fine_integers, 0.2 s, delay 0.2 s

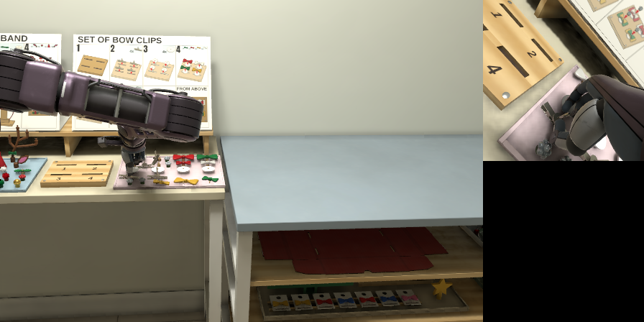R 461 -151 20, 0 0 -100, 83 56 0, 6, tips 15 26 91, 15 53 92, 5 37 62, -8 34 56, -18 33 50. Base. Camera -618 -817 578, 88 28 -38, 31 -95 3
46064,-15111,2036,14771,27722,-17,584,1456,2618,9069,1507,5273,9211,525,3652,6236,-829,3384,5564,-1778,3310,5028,0,0,0

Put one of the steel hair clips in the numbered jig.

46145,-15100,2096,14774,27723,-16,0,1456,3118,9069,1606,4416,9181,541,3658,6289,-834,3393,5626,-1718,3312,5031,0,3,-1
